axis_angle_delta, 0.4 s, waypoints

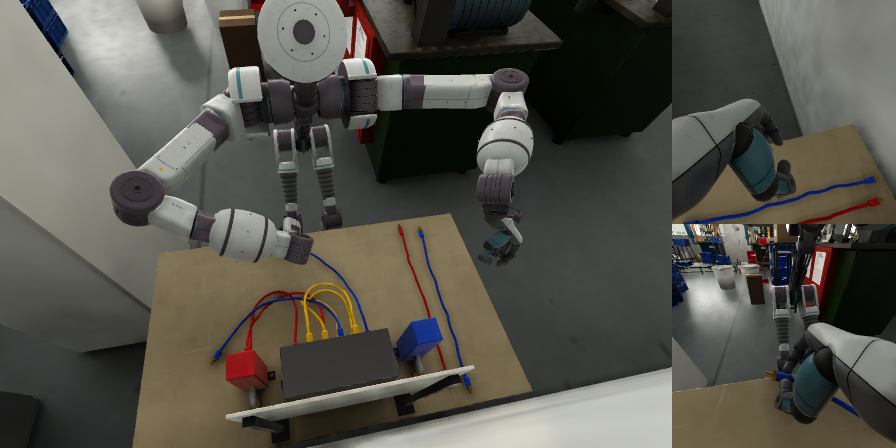R 421 -165 29, -21 -46 -87, -90 43 -1, 1, tips 24 42 133, 27 71 135, 9 54 85. L 733 474 201, 48 -36 -80, 0 -91 41, 16, tips 24 -33 133, 26 -84 135, 9 -54 92. Base. Camera 1073 -98 1069, -54 13 -83, 19 98 3

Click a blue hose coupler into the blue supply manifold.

right position: 5.7 6.3 5.5; rotation: -0.02 -0.06 1.00 18.8; gripper: 0.0; thumb: 0.2 1.4 -0.6; index: 0.3 -1.5 -0.9; middle: 0.0 0.0 -0.5
left position: 0.0 0.1 0.0; thumb: 0.0 0.0 0.0; index: 0.0 0.0 0.0; middle: 0.0 0.0 0.0
base: 0.0 0.0 0.0
